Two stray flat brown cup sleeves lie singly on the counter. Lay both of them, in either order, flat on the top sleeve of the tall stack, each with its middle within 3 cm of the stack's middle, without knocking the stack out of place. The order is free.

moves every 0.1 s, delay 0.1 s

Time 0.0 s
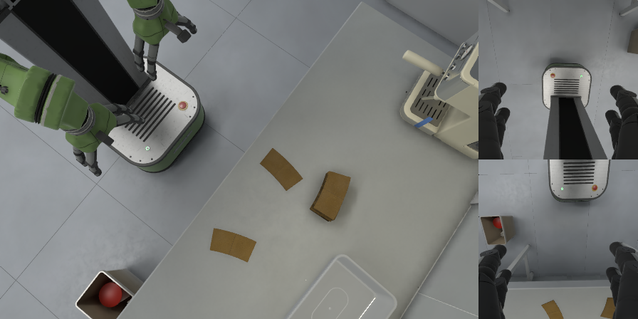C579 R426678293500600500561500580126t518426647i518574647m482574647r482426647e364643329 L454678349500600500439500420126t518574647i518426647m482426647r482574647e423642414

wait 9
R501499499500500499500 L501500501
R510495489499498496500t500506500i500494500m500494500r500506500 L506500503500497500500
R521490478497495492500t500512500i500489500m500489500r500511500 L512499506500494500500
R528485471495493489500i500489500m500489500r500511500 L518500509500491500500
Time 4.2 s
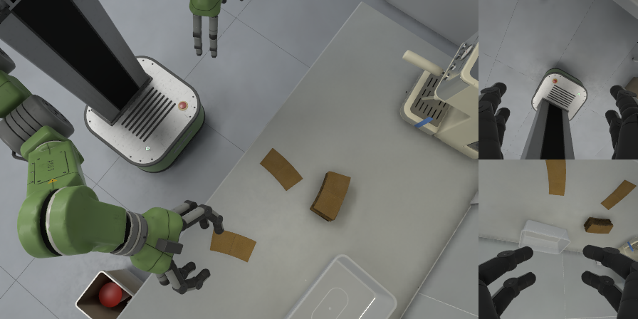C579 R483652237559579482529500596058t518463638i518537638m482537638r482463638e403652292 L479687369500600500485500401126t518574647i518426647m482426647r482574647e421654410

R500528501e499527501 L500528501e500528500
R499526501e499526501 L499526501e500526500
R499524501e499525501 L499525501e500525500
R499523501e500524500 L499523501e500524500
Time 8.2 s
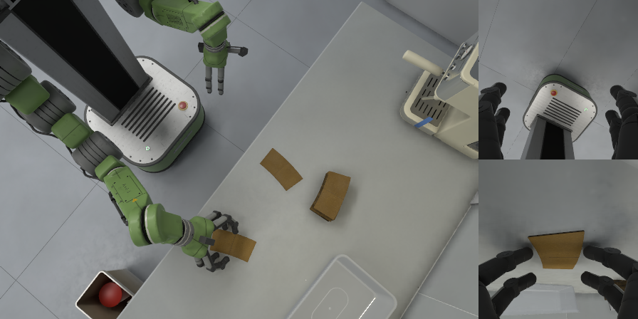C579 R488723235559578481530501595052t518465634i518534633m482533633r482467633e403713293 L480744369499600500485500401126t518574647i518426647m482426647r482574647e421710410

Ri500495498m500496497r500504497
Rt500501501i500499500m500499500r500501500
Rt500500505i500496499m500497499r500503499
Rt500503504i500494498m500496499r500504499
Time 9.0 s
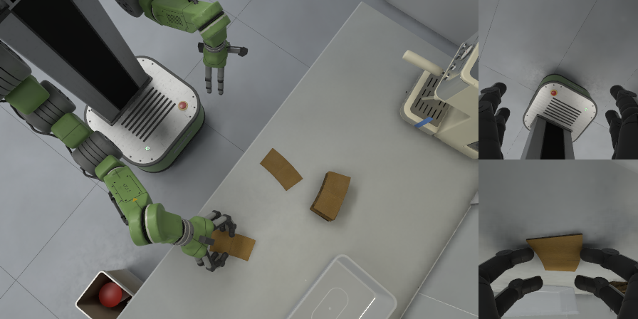C579 R488723236559579481530501595051t518465634i518532631m482525629r482475629e403713293 L480745369499600500485500401126t518574647i518426647m482426647r482574647e421710410

R499482501
R499476501
R499472501
R499469501
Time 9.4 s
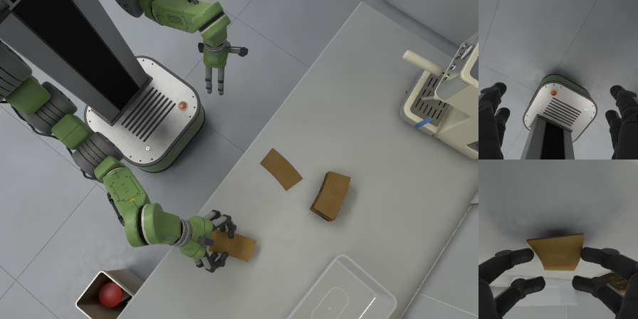C579 R488714236559579481530500595051t518465633i518533631m482524629r482476629e405709291 L479744369500600500485500401126t518574647i518426647m482426647r482574647e421709410

R499469500
R500475500
R500488501
hold
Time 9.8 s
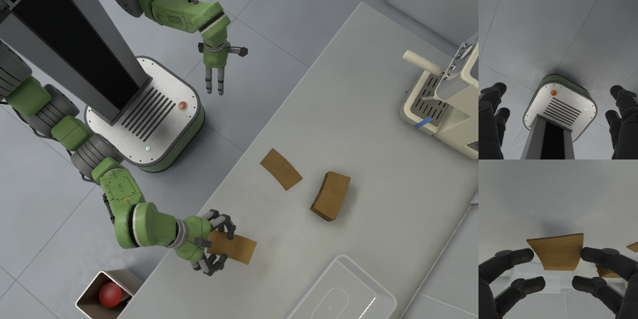C579 R488704236559579481530500595051t518465633i518533631m482524629r482476629e407703289 L479744369499600500485500401126t518574647i518426647m482426647r482574647e421710410

R499500501
hold
R499499500
R502499501
R515497508500501500500
R530495516500502500500
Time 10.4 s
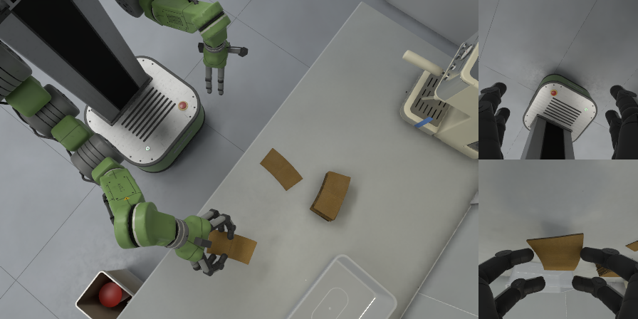C579 R489704236559579481530500595051t518465633i518533631m482524629r482476629e409703289 L479744369500600500485500401126t518574647i518426647m482426647r482574647e421710410

R543494522500503500500
R549494525500504500500
R551494526500505500500
R552495526500505500500
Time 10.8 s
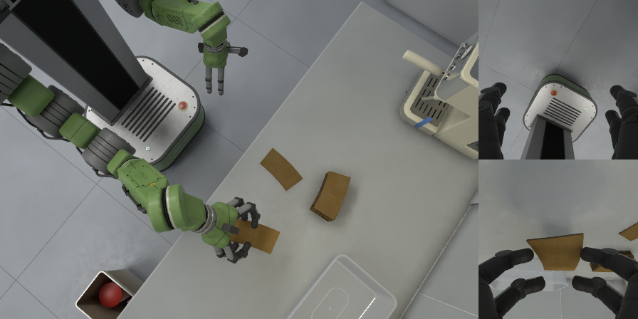C579 R507702245557579479535500594051t518465633i518533631m482524629r482476629e421697294 L480744369500600500485500401126t518574647i518426647m482426647r482574647e421710410

R552497526499505499500
R551498526499505499500
R551500526500504499500
R551502526500504499500
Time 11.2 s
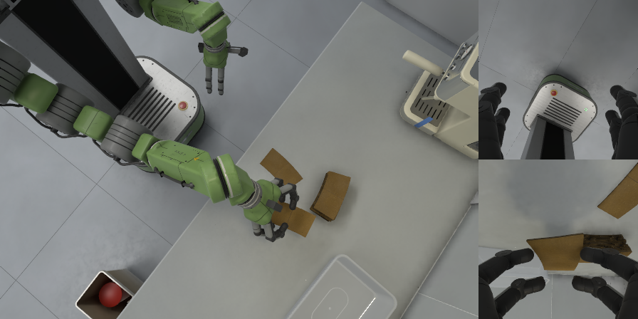C579 R529702256555579474542500591051t518465633i518533631m482524629r482476629e434688300 L480744369500600500485500401126t518574647i518426647m482426647r482574647e421710410

R550506525499504499500
R546509523499503499500
R533513518
R520515511
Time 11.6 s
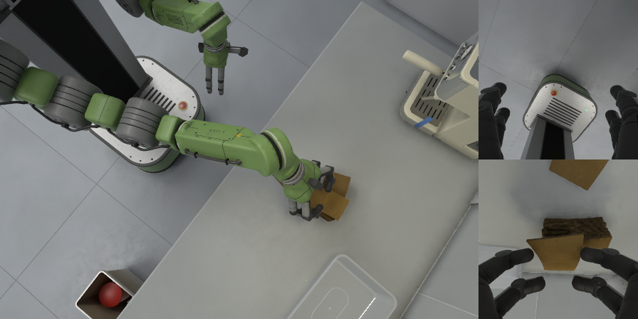C579 R549705266554579471546501589051t518465633i518533631m482524629r482476629e445675305 L480745369500600500485500401126t518574647i518426647m482426647r482574647e421710410

R508514504
R502509501
hold
hold
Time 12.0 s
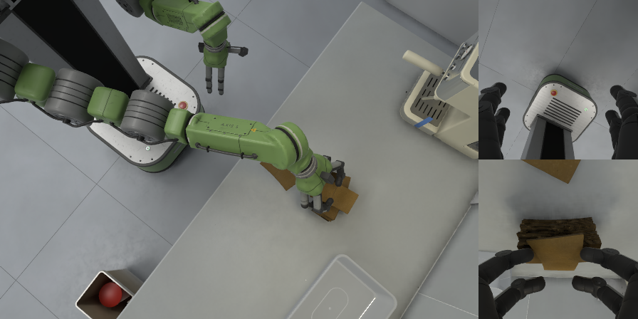C579 R553710268554579471546501589051t518465633i518533631m482524629r482476629e446675306 L480744369499600500485500401126t518574647i518426647m482426647r482574647e421710410

hold
hold
hold
R497499499
hold
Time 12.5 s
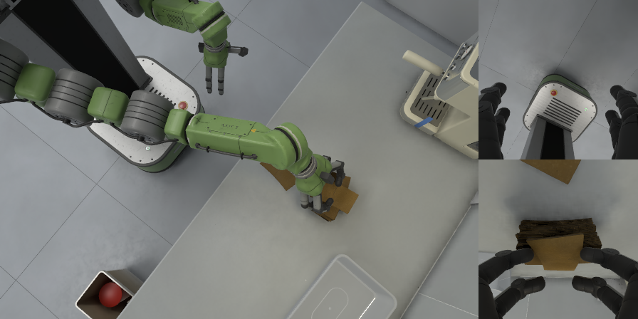C579 R553710268554579471546500589051t518465633i518533631m482524629r482476629e446675306 L480745369499600500485500401126t518574647i518426647m482426647r482574647e421710410

R497499500
hold
hold
R499497500t500505498i500494499
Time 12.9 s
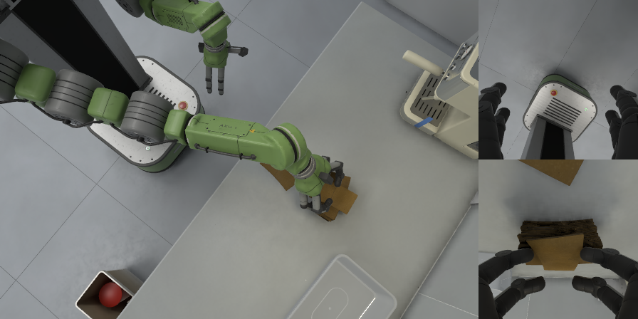C579 R553710268554579471546501589051t518465633i518533631m482524629r482476629e445676306 L480745369499600500485500401126t518574647i518426647m482426647r482574647e421710410

Rt500502500i500498500
R498496500t500499501i500500501m500501500r500499500
R498495500t500498502i500501502m500502500r500498500
R498490500t500497503i500502503m500503500r500497500
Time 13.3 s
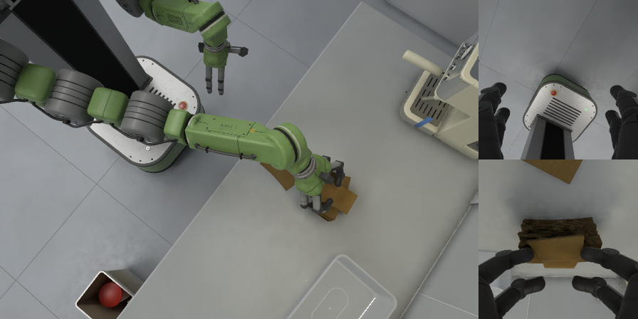C579 R553709268554579471546501589052t518464634i518533632m482524629r482476629e446675306 L480745369499600500485500401126t518574647i518426647m482426647r482574647e421710410

R497486501t500496506i500506508m500510507r500490507
R491478506500502499500t500496508i500507509m500513511r500487511
R482475513499505499500t500499504i500504506m500512511r500488511
R470481522498508498500i500501502
